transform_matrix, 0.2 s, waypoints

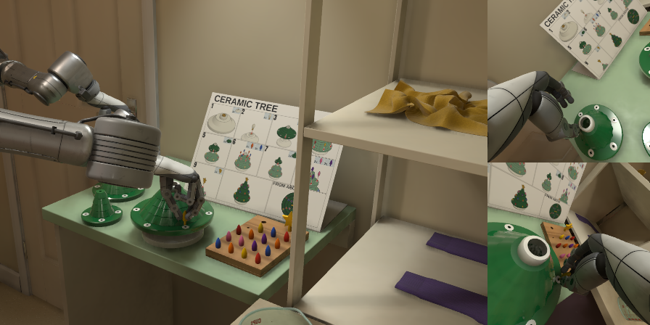R 625 -234 93, 2 -18 -98, 88 -46 10, 4, tips 17 40 134, 26 60 135, 6 60 134, -11 46 60. L 626 147 152, 0 0 -100, -100 -1 0, 43, tips 14 -21 134, 26 -80 136, 7 -80 135, -11 -43 71. Base. Camera 86 -1229 655, 54 76 -36, 82 -57 2
right matrix: 0.470 0.883 0.022 0.625 0.870 -0.458 -0.182 -0.234 -0.151 0.104 -0.983 0.093; gripper: 0.004; thumb: 0.017 0.040 0.134; index: 0.026 0.060 0.135; middle: 0.006 0.060 0.134; ring: -0.011 0.046 0.060
left matrix: 0.005 -1.000 -0.001 0.626 -1.000 -0.005 0.004 0.147 -0.004 0.001 -1.000 0.152; gripper: 0.043; thumb: 0.014 -0.021 0.134; index: 0.026 -0.080 0.136; middle: 0.007 -0.080 0.135; ring: -0.011 -0.043 0.071
base: 0.000 0.000 0.000

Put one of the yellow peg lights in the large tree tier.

right matrix: 0.472 0.881 0.032 0.624 0.870 -0.459 -0.179 -0.233 -0.143 0.113 -0.983 0.090; gripper: 0.000; thumb: 0.016 0.047 0.131; index: 0.025 0.056 0.134; middle: 0.006 0.058 0.134
left thumb: 0.013 -0.021 0.134; index: 0.026 -0.081 0.135; ring: -0.011 -0.044 0.071
